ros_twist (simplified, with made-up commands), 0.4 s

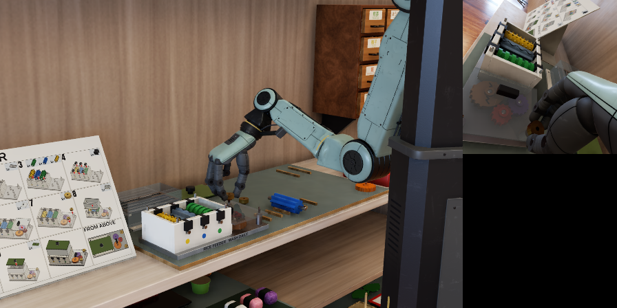R 435 336 82, 0 1 -100, -19 98 0, 18, tips 20 35 149, 32 72 150, 8 72 149, -13 48 75. Base. Camera -1117 628 579, 95 -18 -24, -19 -98 1

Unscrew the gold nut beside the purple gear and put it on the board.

twist: {linear: {x: -0.001, y: 0.000, z: 0.013}, angular: {x: -0.01, y: 0.01, z: 0.00}}
gripper: {position: 0.003}
thumb: {thumb_x: 0.000, thumb_y: 0.000, thumb_z: 0.000}
index: {index_x: 0.000, index_y: -0.004, index_z: -0.001}
middle: {middle_x: 0.000, middle_y: 0.000, middle_z: 0.000}
ring: {ring_x: 0.000, ring_y: 0.003, ring_z: -0.008}
cmd_vel: {linear: {x: 0.000, y: 0.000}, angular: {z: 0.000}}
